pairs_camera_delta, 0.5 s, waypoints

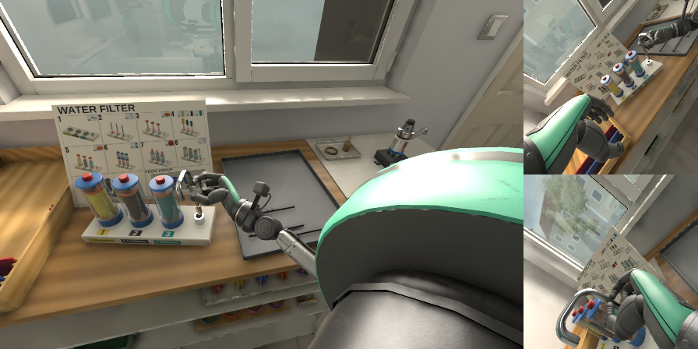R -178 29 538, -99 -6 -8, -3 -64 76, 0, tips 18 35 106, 19 56 108, 6 45 63, -10 43 56, -22 42 51. L -453 114 264, -4 77 64, -16 62 -76, 50, tips 15 -14 124, 21 -79 125, 4 -79 125, -12 -80 122, -27 -82 109. Base. Head -45 37. Camera 541, 5 -77 -64

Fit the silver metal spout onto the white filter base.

R: position x=+1 y=+3 z=+5 rotation rx=+0.6 ry=-1.3 rz=+3.6 thumb thumb_x=+2 thumb_y=+16 thumb_z=-10 index index_x=+4 index_y=-16 index_z=-12 middle middle_x=+0 middle_y=+0 middle_z=+0 ring ring_x=+0 ring_y=+0 ring_z=+0 little little_x=+0 little_y=+0 little_z=+0 | L: position x=+0 y=+0 z=+0 grip=+1 thumb thumb_x=+0 thumb_y=+0 thumb_z=+0 index index_x=+0 index_y=+0 index_z=+0 middle middle_x=+0 middle_y=-1 middle_z=+0 little little_x=+0 little_y=-1 little_z=+0 | base forward=+0 left=+0 turn_left=+0.0
